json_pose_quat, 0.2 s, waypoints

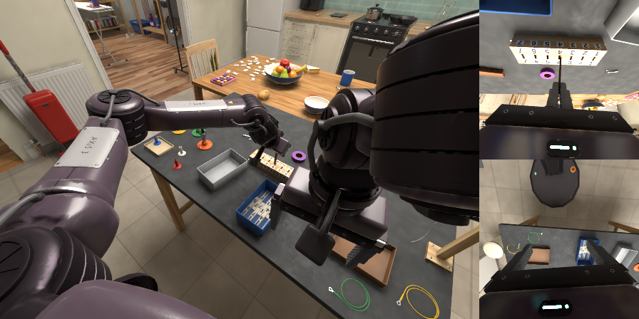R 307 18 321, 0 0 -100, 0 100 0, 110. L 689 208 135, 62 -5 -78, 16 98 7, 3. Camera 127 43 634, 62 36 -70, 50 -87 0
{"right": {"position": [0.307, 0.018, 0.321], "rotation": [0.001, 0.001, -1.000, 0.001], "gripper": 0.110}, "left": {"position": [0.689, 0.208, 0.135], "rotation": [0.332, 0.090, 0.939, 0.006], "gripper": 0.003}}

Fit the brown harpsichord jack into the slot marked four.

{"right": {"rotation": [0.000, 0.001, -1.000, 0.000]}, "left": {"position": [0.688, 0.207, 0.132], "gripper": 0.000}}
